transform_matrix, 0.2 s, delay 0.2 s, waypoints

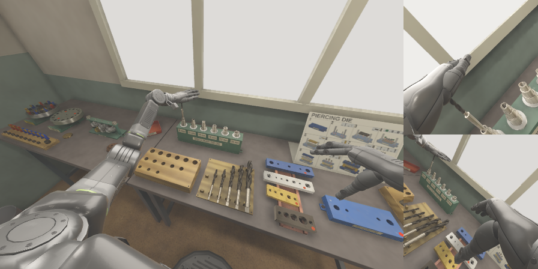R 385 -209 314, 24 29 -93, 81 46 36, 96, tips 15 -12 123, 21 106 124, 4 106 125, -13 107 122, -28 104 102. L 700 358 230, 47 -18 -86, -80 32 -51, 28, tips 56 -104 74, 26 -141 101, 4 -153 102, -18 -145 97, -39 -121 88. Base. Head 21 41. Camera 70 30 626, 70 28 -65, 36 -93 0
right matrix: -0.533 0.811 0.242 0.385 0.837 0.462 0.293 -0.209 0.125 0.359 -0.925 0.314; gripper: 0.096; thumb: 0.015 -0.012 0.123; index: 0.021 0.106 0.124; middle: 0.004 0.106 0.125; ring: -0.013 0.107 0.122; little: -0.028 0.104 0.102
left matrix: -0.365 -0.802 0.474 0.700 -0.931 0.319 -0.177 0.358 -0.009 -0.506 -0.863 0.230; gripper: 0.028; thumb: 0.056 -0.104 0.074; index: 0.026 -0.141 0.101; middle: 0.004 -0.153 0.102; ring: -0.018 -0.145 0.097; little: -0.039 -0.121 0.088
base: 0.000 0.000 0.000
head: 0.373 0.711

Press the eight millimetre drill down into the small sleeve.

right matrix: -0.533 0.811 0.241 0.384 0.837 0.463 0.293 -0.209 0.126 0.358 -0.925 0.314
left matrix: -0.365 -0.807 0.464 0.700 -0.931 0.319 -0.179 0.358 -0.004 -0.497 -0.868 0.176; gripper: 0.029; index: 0.027 -0.143 0.096; middle: 0.005 -0.154 0.102; ring: -0.017 -0.145 0.097; little: -0.040 -0.123 0.085
head: 0.375 0.711
